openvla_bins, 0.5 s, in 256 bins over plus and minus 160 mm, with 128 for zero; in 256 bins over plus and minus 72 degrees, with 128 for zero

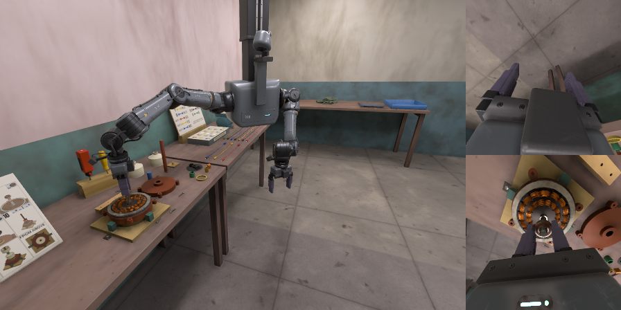R -421 135 850, 2 92 38, -34 -35 87, 33. L 240 167 1099, 3 93 38, -93 16 -34, 94. Base. Camera 1374, -3 -92 -38

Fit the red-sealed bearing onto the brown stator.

129 155 139 128 128 128 62 128 128 128 128 128 128 255 128 128 128
